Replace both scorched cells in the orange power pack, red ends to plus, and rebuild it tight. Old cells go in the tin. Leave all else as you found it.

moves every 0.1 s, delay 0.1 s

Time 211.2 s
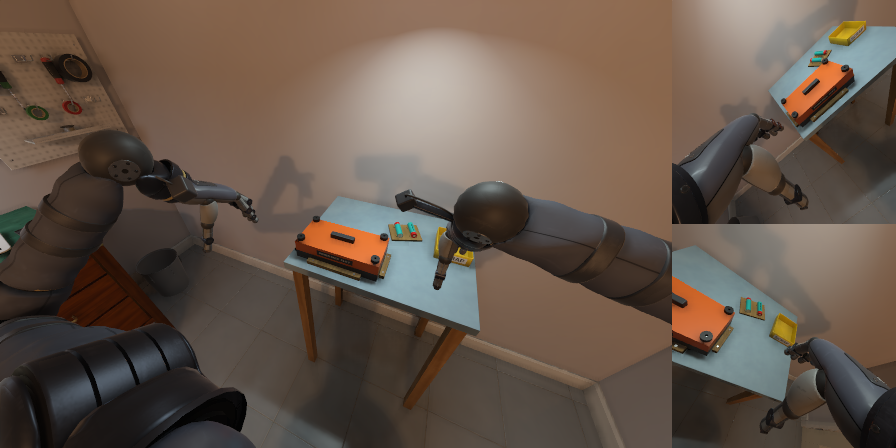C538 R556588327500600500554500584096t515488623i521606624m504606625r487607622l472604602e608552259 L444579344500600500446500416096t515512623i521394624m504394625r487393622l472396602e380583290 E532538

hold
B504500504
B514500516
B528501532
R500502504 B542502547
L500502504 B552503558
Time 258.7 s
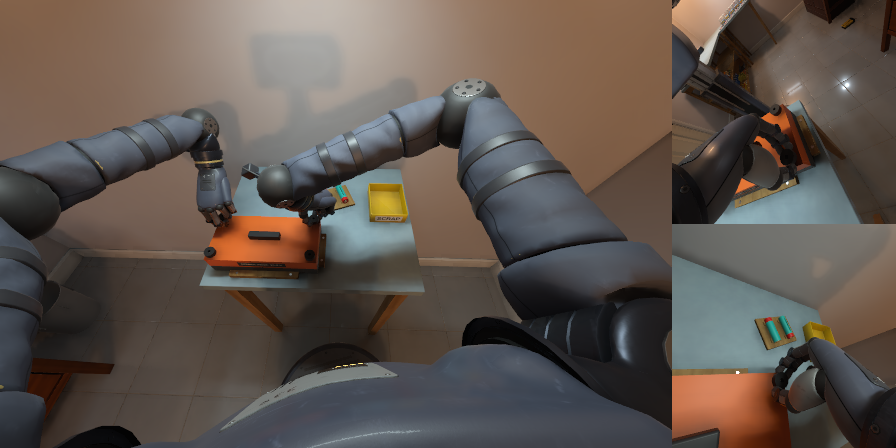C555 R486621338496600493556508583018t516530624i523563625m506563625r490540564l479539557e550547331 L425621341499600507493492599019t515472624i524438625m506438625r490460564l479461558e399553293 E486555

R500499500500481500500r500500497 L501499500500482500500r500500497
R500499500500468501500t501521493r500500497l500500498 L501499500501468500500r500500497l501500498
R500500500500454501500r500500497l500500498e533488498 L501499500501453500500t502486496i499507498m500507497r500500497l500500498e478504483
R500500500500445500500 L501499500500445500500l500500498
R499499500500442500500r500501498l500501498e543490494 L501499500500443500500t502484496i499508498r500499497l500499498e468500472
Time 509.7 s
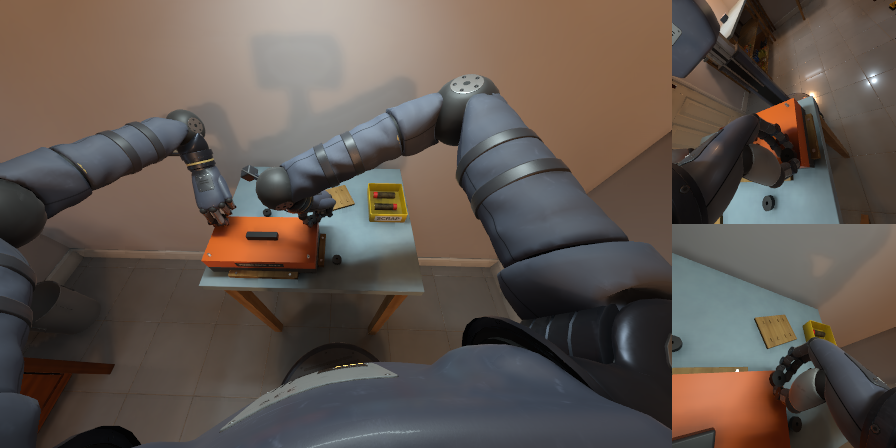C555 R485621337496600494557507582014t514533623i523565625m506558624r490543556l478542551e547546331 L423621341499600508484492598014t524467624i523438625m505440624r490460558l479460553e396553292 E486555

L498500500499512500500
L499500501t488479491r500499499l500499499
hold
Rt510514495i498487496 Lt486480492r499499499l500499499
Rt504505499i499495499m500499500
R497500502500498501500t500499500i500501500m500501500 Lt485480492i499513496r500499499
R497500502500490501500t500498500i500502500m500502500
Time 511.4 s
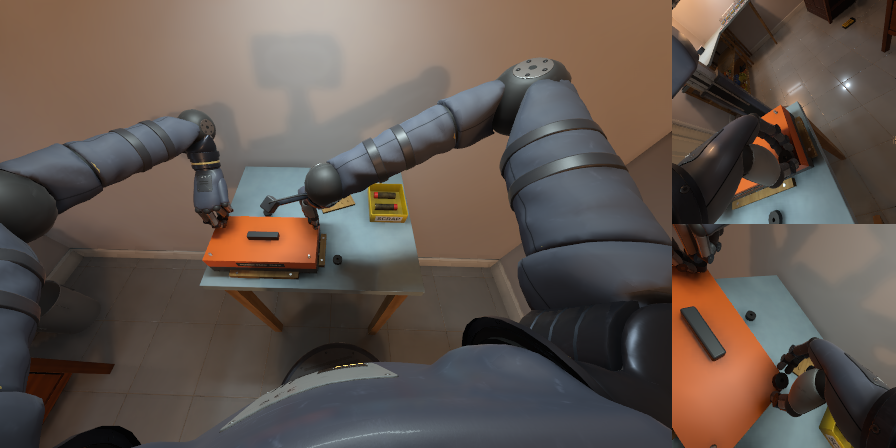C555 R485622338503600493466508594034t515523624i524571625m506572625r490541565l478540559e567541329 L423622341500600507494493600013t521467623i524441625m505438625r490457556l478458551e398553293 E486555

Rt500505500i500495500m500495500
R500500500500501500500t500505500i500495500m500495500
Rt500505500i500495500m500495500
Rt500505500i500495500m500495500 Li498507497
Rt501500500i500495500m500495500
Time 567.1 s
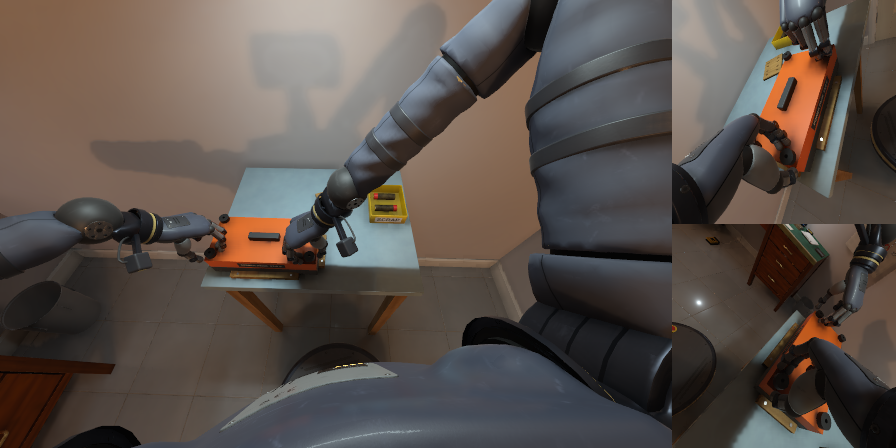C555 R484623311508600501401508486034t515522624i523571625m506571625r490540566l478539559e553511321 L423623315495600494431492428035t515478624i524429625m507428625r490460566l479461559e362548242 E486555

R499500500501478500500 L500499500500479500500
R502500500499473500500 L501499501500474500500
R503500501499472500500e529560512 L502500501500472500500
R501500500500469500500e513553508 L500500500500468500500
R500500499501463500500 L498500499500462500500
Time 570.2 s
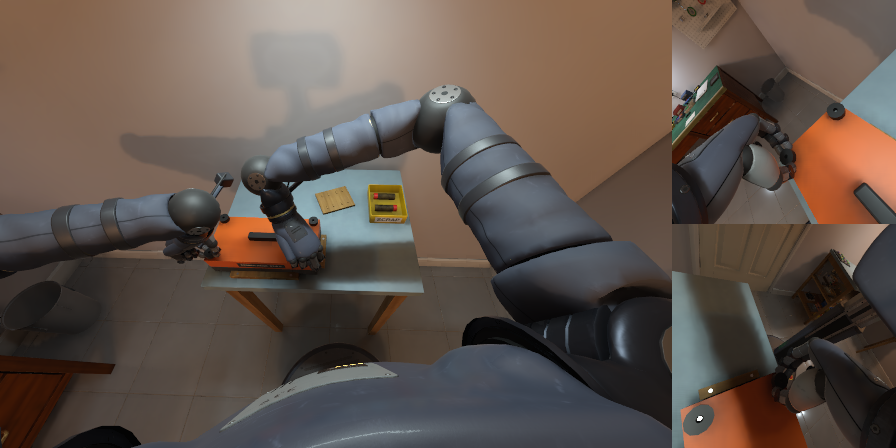C555 R484623311496600507555508417018t514530624i524562625m507562625r490540563l479539557e544550331 L423623315507600497594492468018t515470624i524437625m506438624r490460564l479460557e374556269 E486555

R500500500500550500500l501501498 L500500501500550500500r500500497l500500498
R500500500500556500500t504517495i498491497r500500497l500501498e540499501 L501499501500556500500t501480494r500500497l500500498
R500500500500556501500t504519494i498489497m500493497l500500498 L501500500500557500500r500500497l501499498
R500500500500554501500t504521493i498488496m500492497r500501497l500500498e540490497 L501500500500554499500e489498470
R500500500500551501500l500501498 L501500500500551499500i498510497r500499497l500499498
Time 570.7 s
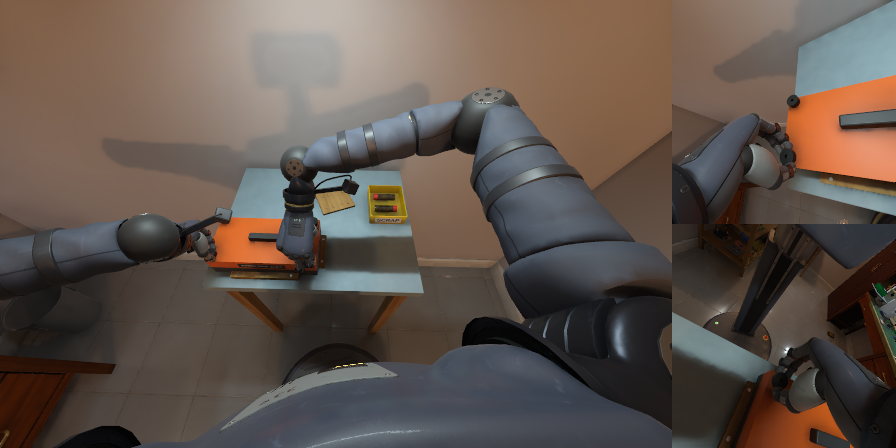C555 R484623312503600508465508407017t514530624i524562625m506562625r490540559l479540553e564549330 L423624315502600492529492405017t515470624i524437625m506438624r490460559l479460554e364551249 E486555

R500500500500546500500r500501498e526481494 L500500500501547499500e492491473
R500500500500541501500t505521493r500501498l500501499e515471494 L500500500501541499500
R500500500500537501500 L501500500501537499500t502481494r499499499l500499499
R500500500500533500500e496463494 L501499500501533499500
R500500500500527500500t505518495i498490497m500495498r499502499 L500500500500528500500
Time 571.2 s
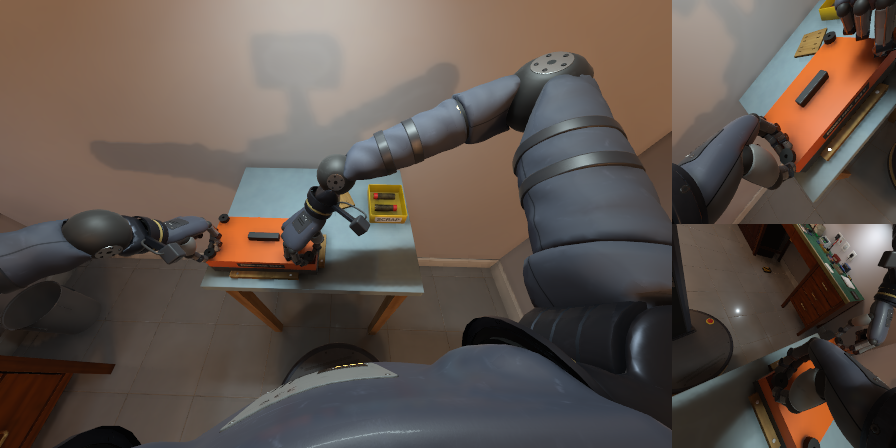C555 R484623312507600503409508460017t514530624i524562625m506561625r490542556l478541551e570533327 L423623315497600493453492412018t515470624i524437625m506438624r490458557l478459552e362547241 E486555

R500500500500523500500t504515496i498491498m500496499e486469494 L501500500500524500500r500498499l500500499
R501500499500522499500i498491497e497490498 L501500500500523500500
R501500499500523499500t504518495i498490497m500495498e512516502 L501500500500523500500e500505506
R500501499500528500500t505521493i498488496m500493497e524542506 L501500499500527501500
R501500500500536500500t506522493e520551505 L501500499500536501500
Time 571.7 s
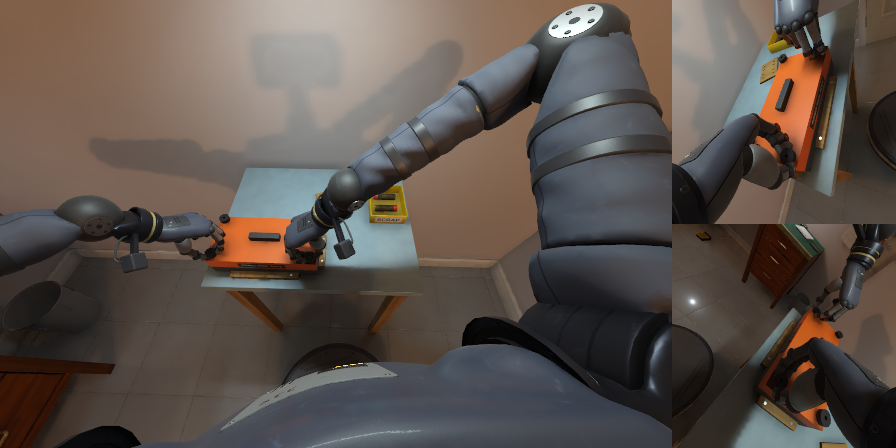C555 R484623311508600500400508503017t514530624i524562626m506562625r490543556l478541551e573534327 L423623315494600495419492441018t516470624i524437625m506438624r490457556l478458551e363548244 E486555

R501500501500543500500 L501500499500543500500
R500500501500550500500i498487495 L500500499500549499500
R500500500500555500500e471526507 L500500499500554500500
R500500500501558500500 L500500499500557500500
R500500500501558499500e451522506 L500500499500557500500
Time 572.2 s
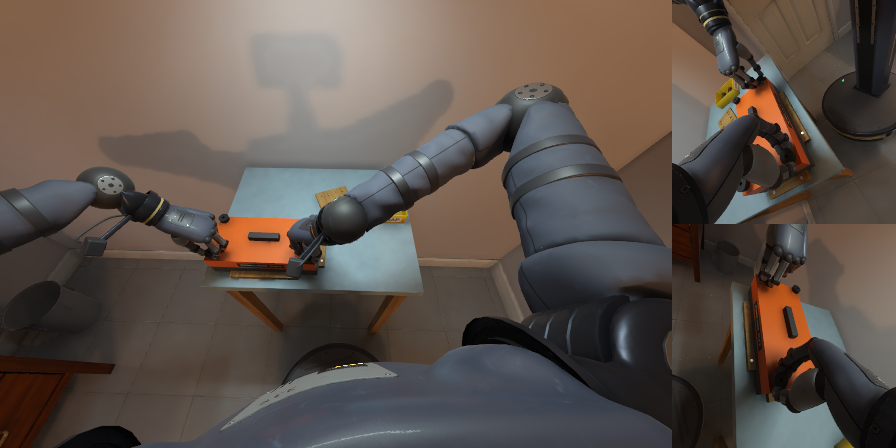C555 R484623311504600493438508578017t514530624i525562625m506562625r490543556l478541551e565552330 L423623315492600502403492524018t516470624i524437625m506438624r490457556l478458551e369551260 E486555

R500500500500558499500e450522502 L500500499500557500500
R500500500500558499500e449510499 L499500499500558500500t500481494m500506498
R500500500500558499500t509522493i497488496e452500497 L499500499500558501500
R501500500500556499500e460491496 L499500499500555501500t497481493
R501500500500537498500t512522492m499490496e475490497 L499500499500536501500
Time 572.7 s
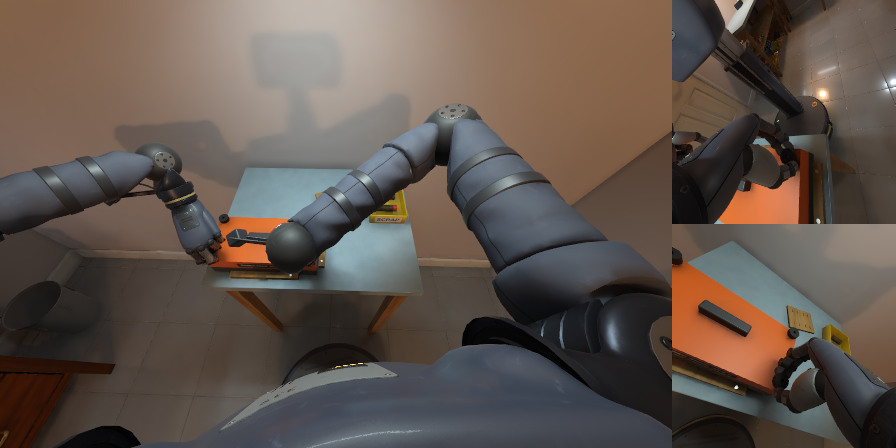C555 R483623311495600493537508592016t512530624i524559625m507564625r490543556l478541551e541555330 L423623315498600508474492596016t519469624i524437625m506439624r490457556l478458551e380550277 E486555

R502500499500515498500
L499500499500502501500t493483494i498511497
hold
Rt508517495i498493498m500491497 L498500499500500500500t491482494
Rt503507499i499497499m500497499
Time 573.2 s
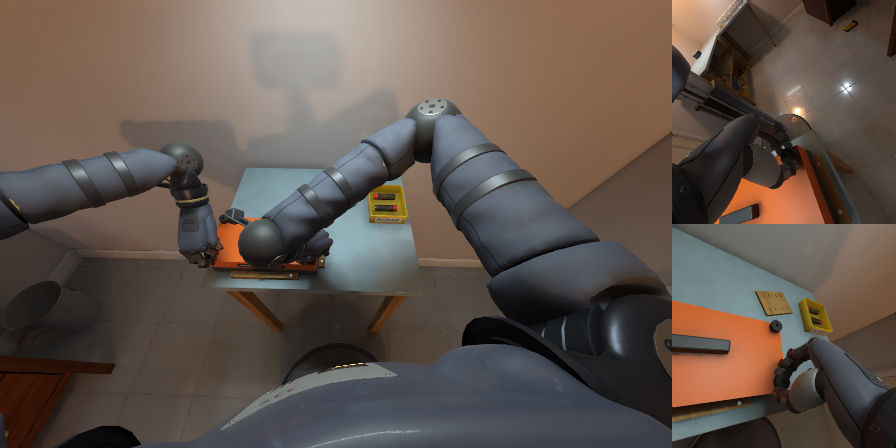C555 R483623312495600494557507582016t513530624i524559625m506564625r490543556l478541551e538554330 L423623315500600508496492600016t520469624i524437625m506440624r490457556l478458551e381550278 E486555

R502499499499498500500t500499500i500501500m500501500
R502500499499491500500t500498500i500502500m500502500
R502500499500482499500t501497500i500503500m500503500 Lt491482493
R501500499500468499500t500497500i500504500m500504500e513484502
R500500500500455500500t501494500i500510500m500505500r500499502l500499503 Lt490482493
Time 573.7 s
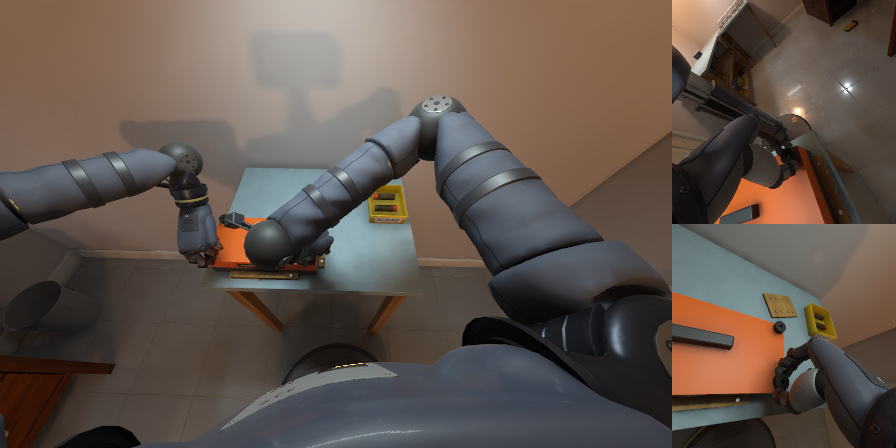C555 R484623311497600493540507591023t513527624i524562625m506567626r490543556l478541551e542550330 L423623315500600507496493600016t519469624i524437625m506439624r490457556l478458551e381550278 E486555

R500499500500449500500t502496500r500498506
R500499499500450500500r500499504l501497504e537482501
R500499499500467500500r501497504l501499504
R500499499500487500500r500498504l501499504
Rl500501503
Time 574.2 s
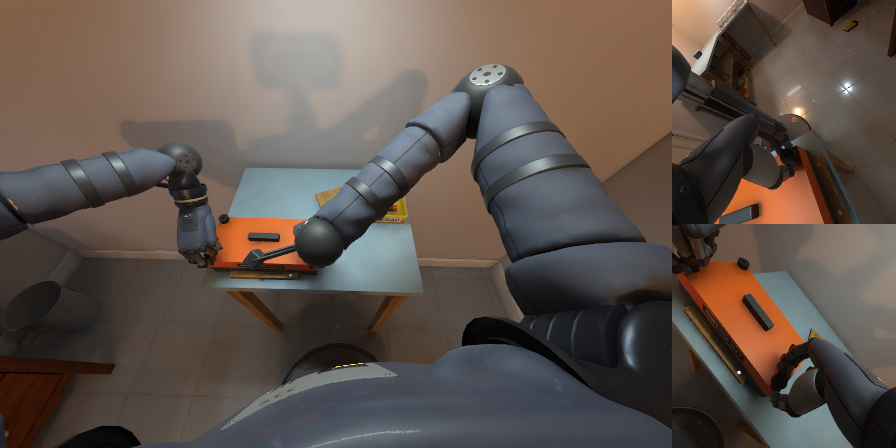C555 R484623311503600493466507594034t514522624i524572625m506572626r490540562l479539557e555543330 L423623315500600507495493600017t516469624i524437625m506439624r490457556l478458551e380550278 E486555

R499500500r500500502l500500502
Rt501504500i499498500m500496500r500501502
Rt501505500i499496500m500495500 Lt492482493
R500500500500501500500t500505500m500494500
Rt500504500i500496500m500494500
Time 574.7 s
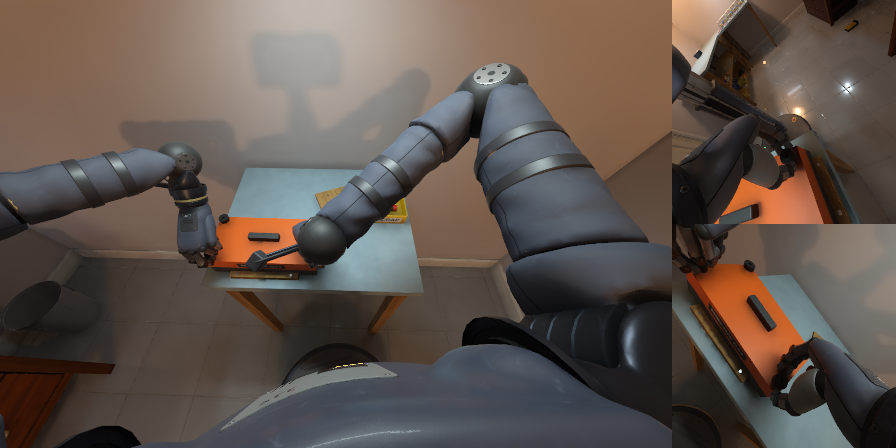C555 R484623311503600493466508594027t515526624i523569625m506568626r490540566l478539559e555543330 L423623315500600507495493600017t516469624i524437625m506439624r490457556l478458551e381550278 E486555

Rt500504500i500496500m500494500
Rt500499500i500496500m500494500
R500500499500501500500i500496501m500499500
Ri500496500m500500499
R500500499500501500500
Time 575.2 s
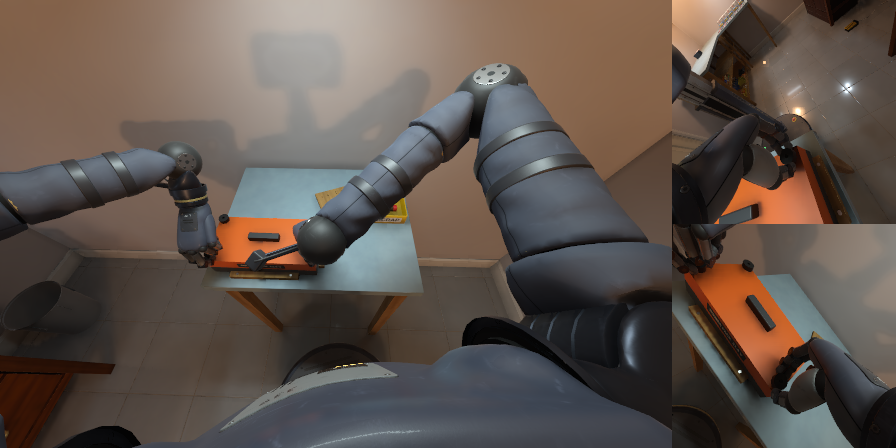C555 R484623312503600493467507594022t515526625i524564626m506563626r490540566l478539559e555543330 L423623315500600507495493600017t515469624i524437625m506439624r490457556l478458551e381550278 E486555

R500500499500502500500t501510498i499496499m500493498r500500499
R500500499500505500500t501518495i499492497m499489496r500500497l501500497
R500500499500512500500t502520494i499491497m499488496
R500500499500522500500t502517495m500490496r500500497e482507500
R500500500500533500500r500500497l501501497
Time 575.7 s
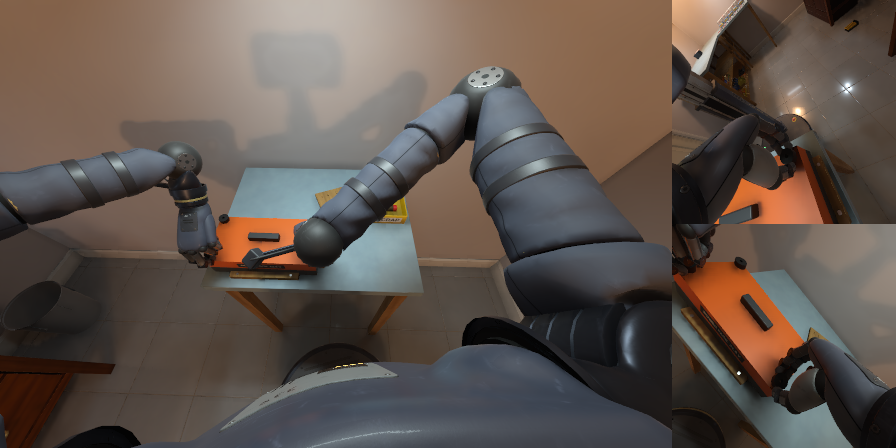C555 R484623311501600493481508598017t514529624i524562625m506561625r490540563l479539557e551545331 L423623315500600507495493600017t515470624i524437625m506439624r490457556l478458551e381550278 E486555

R500500500500542500500t504519494i498490496m500489495e473516499
R500500499500547500500t507522493m499488495r500500497l500500498
R500499499500546500500t510524492i498490497m498487494r500501497l500500498e475518496
R500499499500530499500t513524492m498485493l500500498
R499499499500512499500t515523492r500501498l500501498
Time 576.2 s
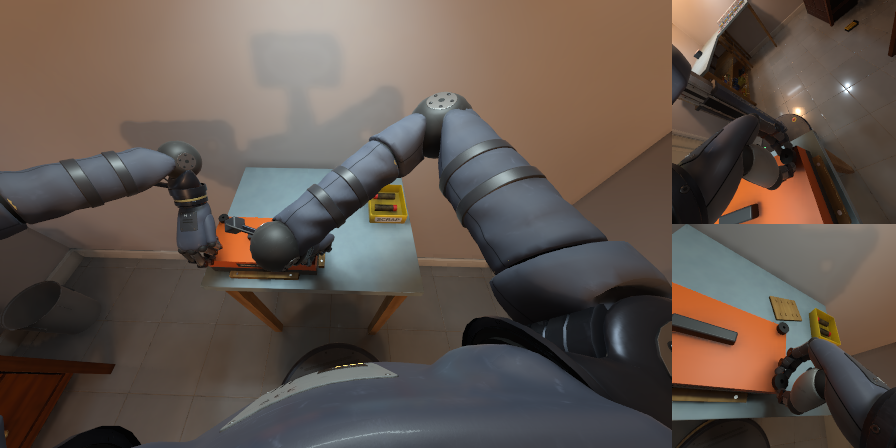C555 R484623311496600494553508584014t507531623i525560625m506561625r490540559l479540553e539553330 L423623315500600507495493600017t515470624i524437625m506439624r490457556l478458551e381550278 E486555

Rt516523492i497490496m500487494
hold
Rt518522492i496489496r499501499l500501499 Lt494486495i499509497m501504498
L500500499500500500500t498495498i499503499m500501499
Rt519523492r500501499 L500500500500498500500t500501500i500499500m500499500
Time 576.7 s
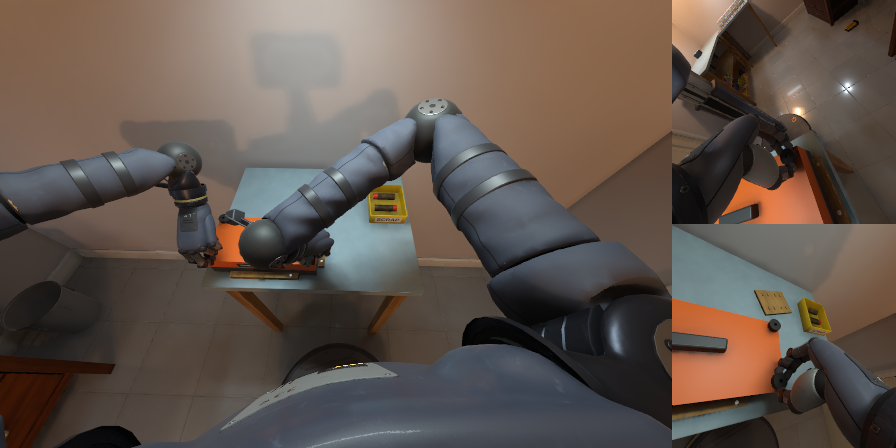C555 R484623311496600494557507582014t508532623i525561625m507560625r490542556l478541551e538553330 L423623315500600507495493600018t515470624i524437625m506439624r490457556l478458551e381550278 E486555

L499500500500491500500t500501500i500498500m500498500
Rt519523491i497487495r500501499 L499500500501483500500t500502500i500497500m500496500
L500500500501471500500t500503500i500496500m500496500e489501488
L500500500500460500500t500506500i500494500m500492501r500500503l500501501
R498500501500501501500 L499500500500454500500t500504500r500502506l501502505e483501477
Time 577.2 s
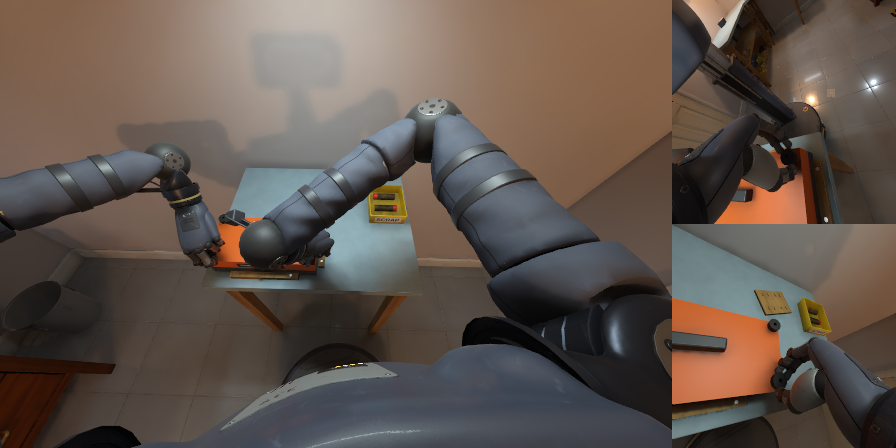C555 R484623311496600494557507582014t509531623i525561625m507559625r490543556l478542551e538554330 L423623315496600507454492588028t515475624i524431625m505433624r490457556l478459551e376552273 E486555

L499500500500455500500m501496501r500504505l501501504
L500499500500471499500r500502505l501501506
L500499500500489499500r500499503
Lr500499503l500501504
Lr500500502l500500502
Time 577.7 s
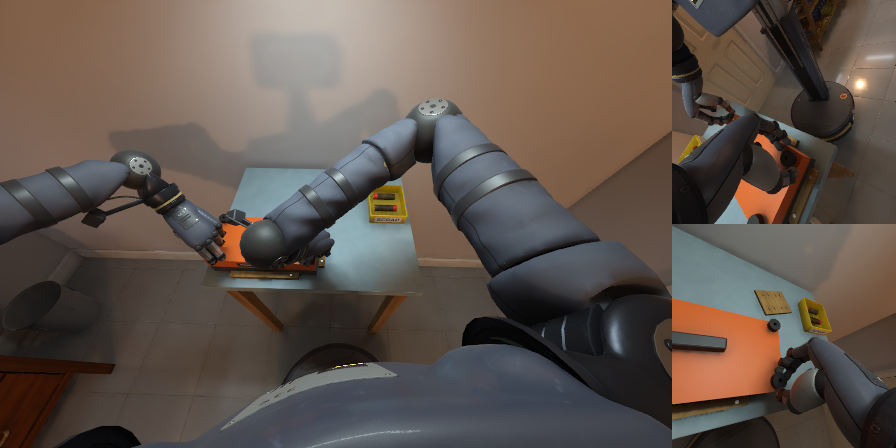C555 R484623311496600494557507582014t509531623i525561625m507559625r490543556l478542551e539554330 L423623315494600504420492560034t515477624i524429625m506429625r490459564l479461559e372552266 E486555

Ri496486495 Lt500498501i500503500m500504500r500501502
Lt500496501i500505500m500505500
Li500505500m500505500
L500501500500501500500t500494500i500505500m500505500
Lt500494500i500505500m500505500
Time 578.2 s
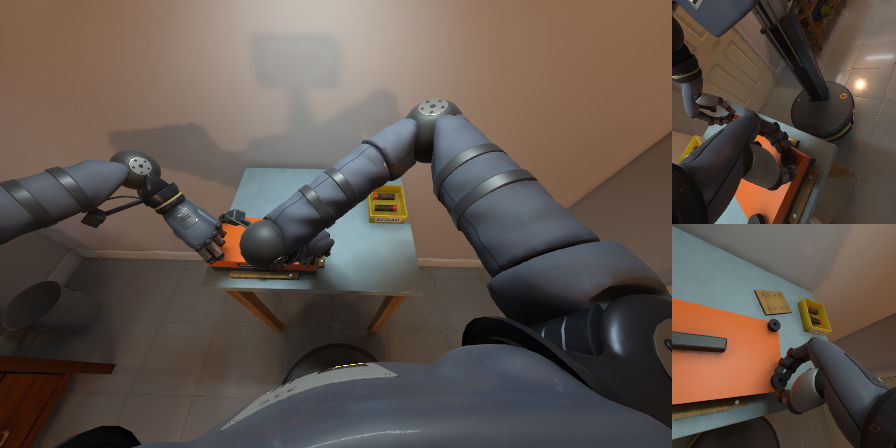C555 R484623311496600494557507582014t509531623i524561625m507559625r490543556l478542551e538554330 L423623315494600505421492561024t515473625i524434625m506435626r490460566l479461560e372552266 E486555

Lt500499500i500505500m500506500
Lt500500499i500505500m500503500
L499500500500501500500t501494499i499502500m500502499
Lt502482495i499505498m499506497r500500498l500500498
L499500500500502500500t502474492i498509496m499510495r500500497l501500497
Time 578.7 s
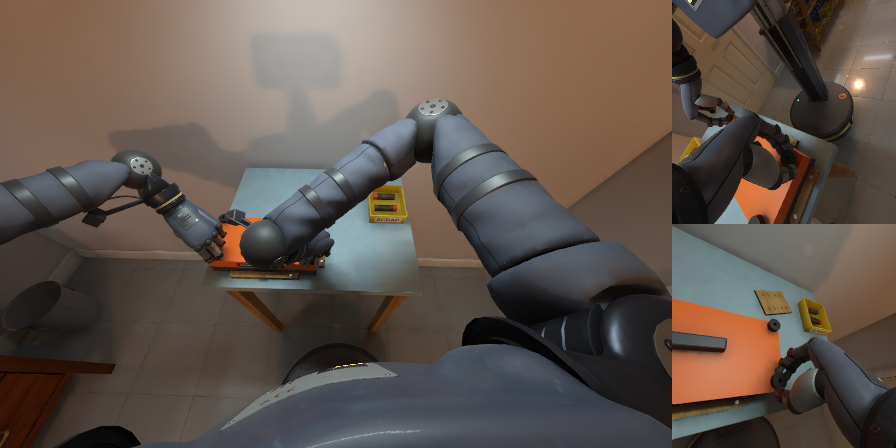C555 R484623311496600494557507582014t509531623i524561625m507559625r490543556l478542551e538554330 L423623315494600505422492562019t515472625i524438626m506438626r490460566l478461559e372552266 E486555

L500500500500505500500t503472490i498512495m499513494r500500497
Rt518524491m498487493 L500500500500513500500r500500497l501499497e505497509
L500500499500522500500t502473490r500500497
L500500499500531500500r500500497l500500498
Ri497485494m500491496 L500500499500538500500t499473490r500500497l500500498e513498520
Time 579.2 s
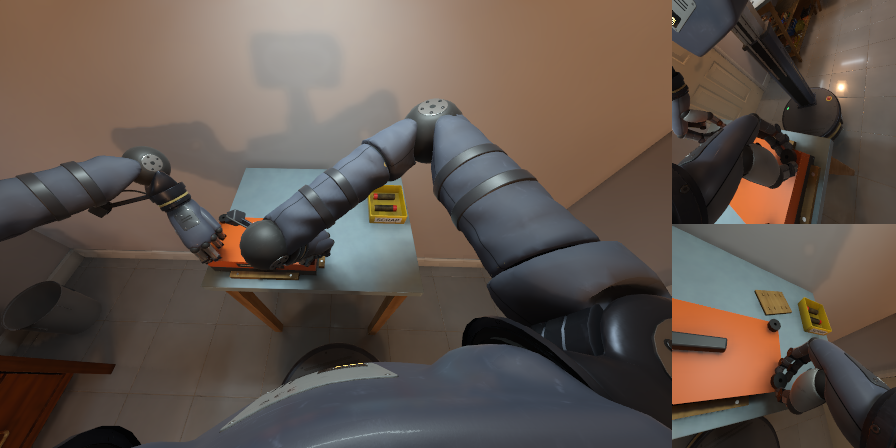C555 R484623311496600494557507582013t509531623i524561625m505557624r490543556l478542551e538554330 L423623315496600506445492583016t519470625i524439625m505440625r490460561l479460555e375552271 E486555

L499500499500541500500t496474490i498512496l500500498
L499500499500540501500t493474490m501509496r500499497l500499498e514495518
L499500499500527501500t490475490i498514495l500499498
Lt487475490
L499500500500502500500t485475490r500499499l500499499
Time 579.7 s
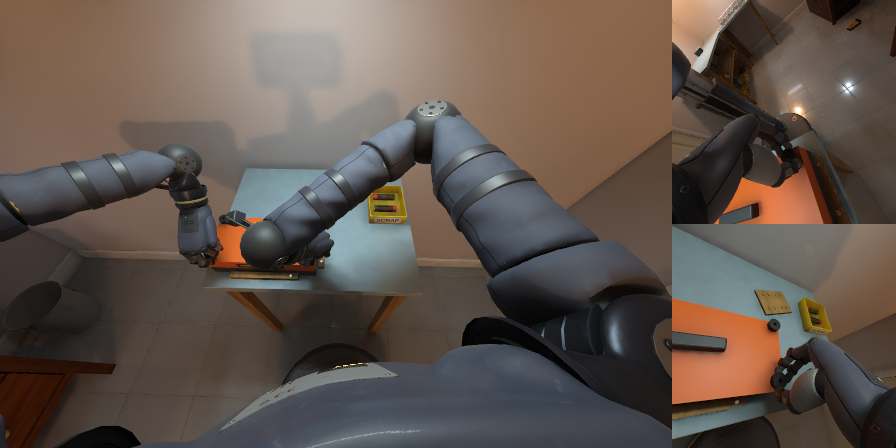C555 R484624311495600494557507582013t510531623i525561625m505557624r490543556l478542551e538554330 L423624315499600508495492600014t525469624i523438625m506442624r490459557l478459552e380551278 E486555

hold
Rt515520493i497488495m501494497 Lt490479493i499511497m500505498
R499499501t506508499i498495499m500498499 L499499500t494492498i500504499m500502499
Rt500499500i500501500m500501500 Lt500501500i500499500m500499500r500501500l500501500
Rt500498500i500502500m499501500 Lt500502500i500498500m500498500
R499499501t501497500i500503500m500503500 L499499500t499503500i500497500m500497500
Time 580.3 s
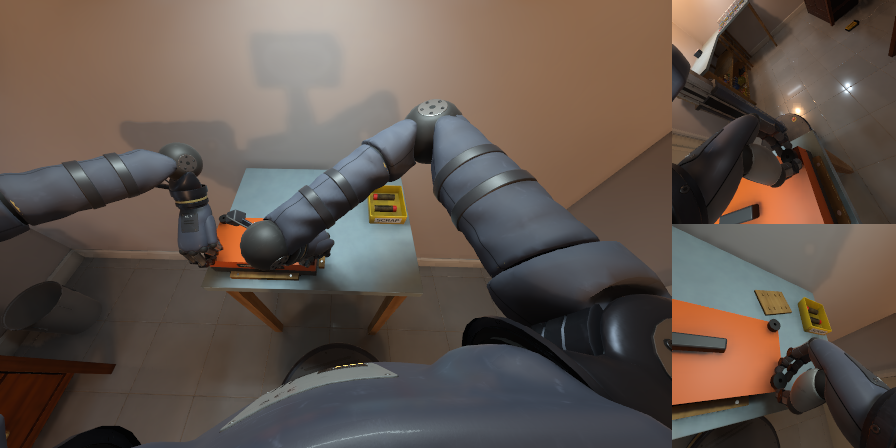C555 R484624311495600494557507582017t508529623i525563625m505559624r490543556l478542551e539554330 L423623315499600508495492600018t526471624i523436626m506440625r490459556l478459551e381551278 E486555

R499497501t502496500i500504500m500504500 L499498500t499504500i500496500m500496500
R499494500t504489500i500511500m500514500r500498503l500499501 L500495500t495511500i500490500m500486500r500500503l501501503
R500484500t506480500i499518500m501524500r500498506l501498505e499481500 L500484500t493517500i500482500m501475499r500501503e501498500
R502474501500499500500t504484500i499516500r500499504l500499504e500461498 L498473500500499500500t493515500m501481500r500501507l501501506e497487496
R517469512501489499500t502492501m501510501r500501505l500499503e523451499 L480468501499489499500t495509500i501492500e490484486
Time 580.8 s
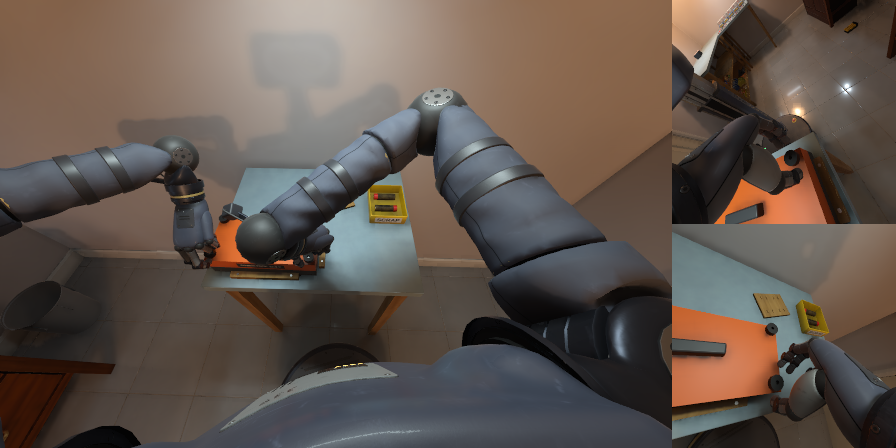C555 R484616312495600494557508582056t514511624i524581625m505582625r490541560l478540555e539544329 L422616315499600508495492600055t519487625i523418626m506417625r491460561l479460555e380547277 E486555

R536470524502477498500m501502501r500500505l500500502e554456499 L459467502497477499500t497503500m500499501e484487477
R547471532503470498500t501500500e579466495 L447467503496470499500t498501500r500500502l500500502e482491472
R550471534504469499500l501500502e591475486 L445466503496469499500e485492474
R544475529503473499500e587488479 L451471503497473499500t499500500r500499501e488494481
R534480522503478499500l500500502e571500477 L461478502498479499500r499499501l500500501e493496487
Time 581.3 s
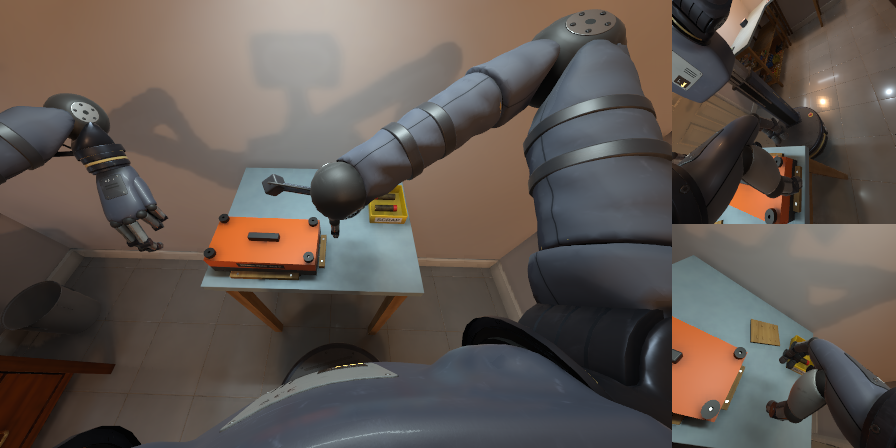C555 R507601327499600498512502599060t515509624i524584625m506584626r490541565l479539557e578528323 L397599317500600501448499585060t516491625i524416626m506416626r491460565l479461559e372542264 E486555

R519489513502487499500l500500502 L477487501498488500500
R506496505 L492496500499496500500
R500500501r500499501
hold
L500500500
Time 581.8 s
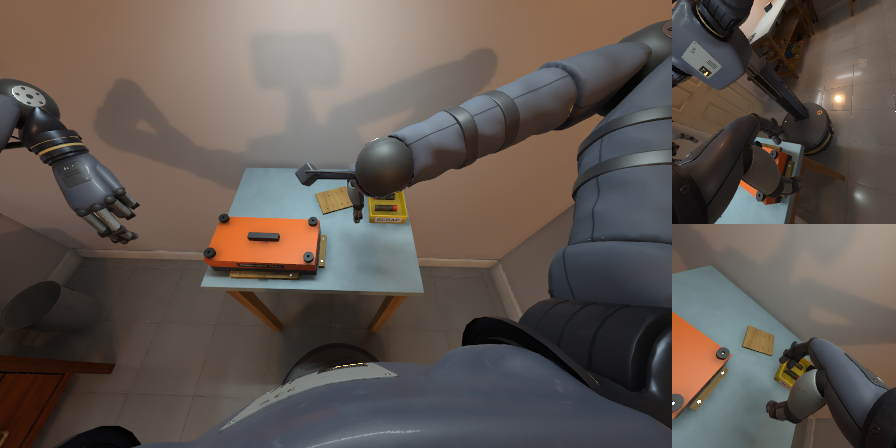C555 R512598330500600500500500600060t515509624i524584625m506584626r490540566l478539559e589529319 L391596317500600500439500579060t515491625i524416626m506416626r490460566l478461560e371541263 E486555

hold
hold
hold
hold
hold
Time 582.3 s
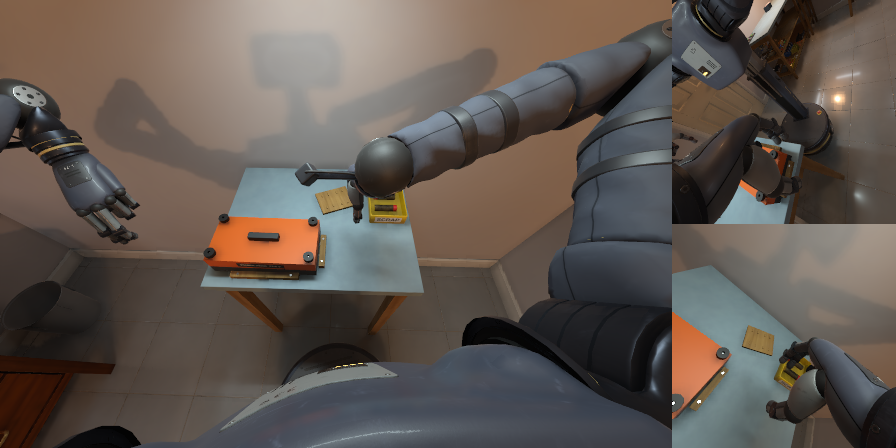C555 R512598330500600500500500600060t515509624i524584625m506584626r490540566l478539559e589529319 L391596317500600500439500579060t515491625i524416626m506416626r490460566l478461560e371542263 E486555

hold
hold
hold
hold
hold
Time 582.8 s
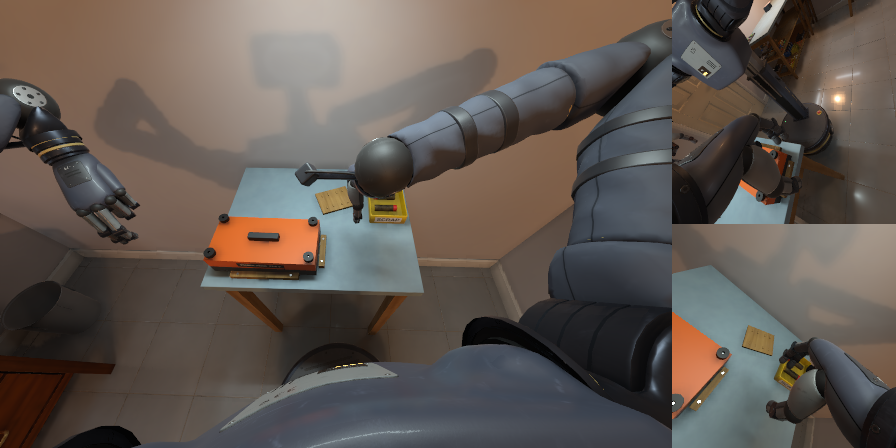C555 R512598330500600500500500600060t515509624i524584625m506584626r490540566l478539559e589529319 L391595317500600500439500579060t515491625i524416626m506416626r490460566l478461560e371542263 E486555

hold
hold
hold
hold
hold
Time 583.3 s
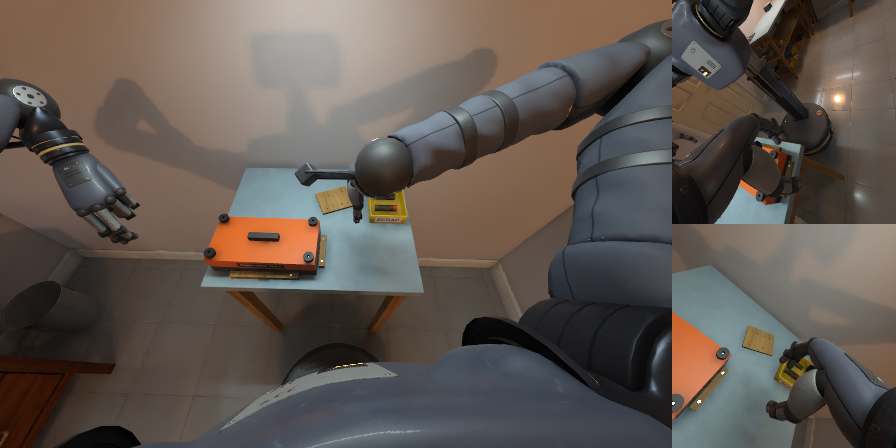C555 R512598330500600500500500600060t515509624i524584625m506584626r490540566l478539559e589529319 L391596317500600500439500579060t515491625i524416626m506416626r490460566l478461560e371542263 E486555

done
